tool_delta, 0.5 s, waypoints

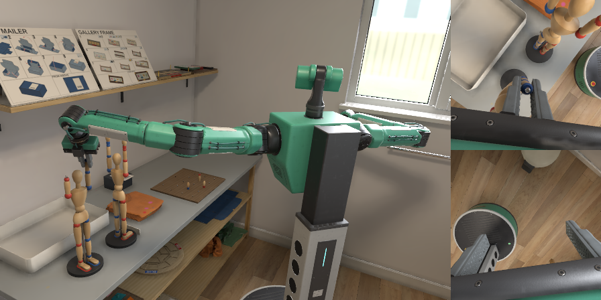R 716 648 1877, 0 100 0, 95 0 30, 110. L -478 501 1151, -2 92 40, 100 1 3, 14. Base. Camera 927, 2 34 94, 100 -6 0

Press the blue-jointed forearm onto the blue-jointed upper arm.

R500496498500500500500 L499496496499499500486 B500500500
